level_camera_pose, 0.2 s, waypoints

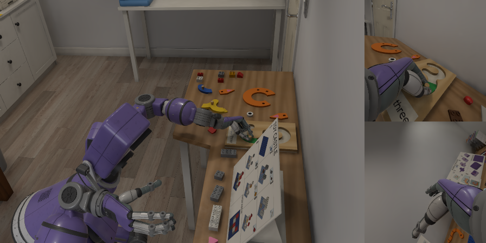R -94 633 541, 96 -2 28, 28 -8 -96, 96, tips 15 -12 123, 21 106 124, 4 106 125, -13 107 122. L 211 1010 1193, 62 63 -47, -65 8 -76, 3, tips 16 -34 125, 15 -60 127, 7 -44 66, -10 -41 59. Base. Camera 1048, -5 60 80, 100 8 0
R476658385596498528528492404096t500500500i500500500m500500500r500500500 L553752548562563453435508424003t500500500i500500500m500500500r500500500 B500500500

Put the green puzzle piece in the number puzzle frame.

L553752548562563453435508424006t500502500i500499500r500500501
